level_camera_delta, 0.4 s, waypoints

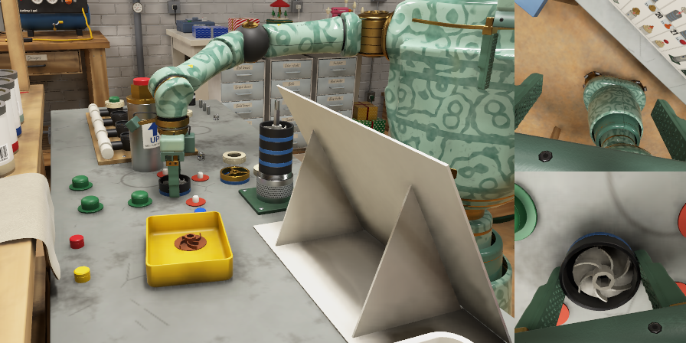R -172 416 1002, 0 100 0, -11 0 99, 67. L 366 125 658, 0 100 0, -76 0 65, 110. Base. Camera 430, 1 36 93, 100 -1 0

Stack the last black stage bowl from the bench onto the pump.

R500489500500500500490 L500500500 B500500500
